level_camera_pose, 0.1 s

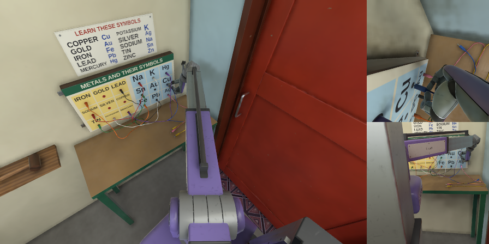R -97 670 901, -93 36 -4, 34 91 25, 0, tips 17 36 103, 20 54 103, 6 36 86, -9 31 78, -18 32 70. Base. Camera 855, 0 74 67, 100 0 0
R476667475407536496534591525000t500500500i500500500m500500500r500500500l500500500 B500500500

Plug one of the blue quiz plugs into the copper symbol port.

Rt503521486i504483485m500499497r500499496l502499496
